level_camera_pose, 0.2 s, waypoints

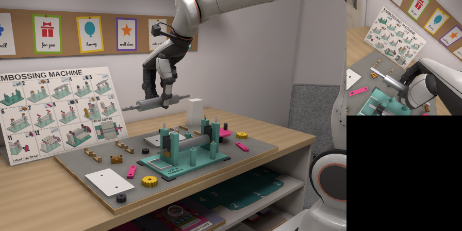R -38 215 931, 5 100 -6, -63 7 77, 23, tips 20 43 176, 34 87 178, 8 88 177, -14 60 80, -31 59 72. Base. Camera 415, 0 27 96, 100 -2 0
R491554483505600494437507577023t500500500i500500500m500500500r500500500l500500500 B500500500

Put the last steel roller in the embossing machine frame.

R504554482503600497437504577009t504532489i497483495m499487494l501499501
